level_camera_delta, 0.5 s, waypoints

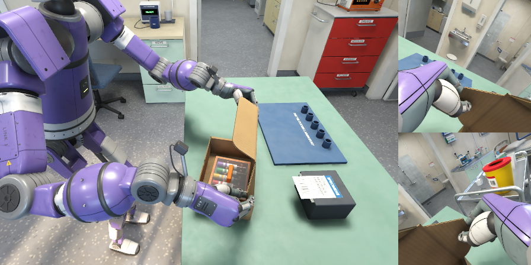R 108 460 311, 70 50 51, 59 0 -81, 0, tips 14 42 124, 16 55 125, 7 45 64, -10 42 56. L 180 457 626, 41 51 -76, -88 0 -47, 0, tips 14 -39 124, 16 -52 125, 7 -44 65, -10 -42 57. Base. Camera 626, 0 65 76, 100 0 0

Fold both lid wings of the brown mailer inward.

R476503534509545481500t503513495i502488495m500500500r500500500 L463502477486458489500t503490497i502511496m500499498r500499499 B500500500
